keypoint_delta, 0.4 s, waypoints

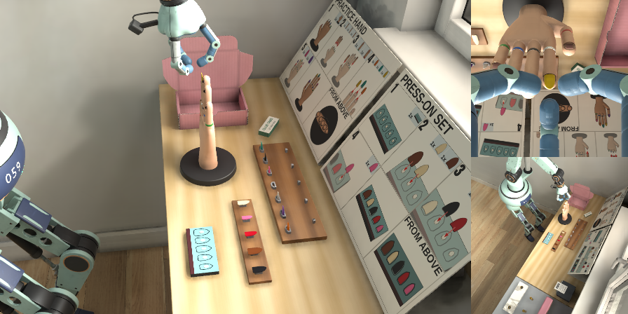R -79 496 922, 19 98 3, 35 -10 93, 18, tips 0 -17 133, 15 9 133, -15 8 133. Camera 747, 1 62 78, 100 -2 0

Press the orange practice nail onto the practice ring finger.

R540486453499501495502500504t500499500i501500500m500500500
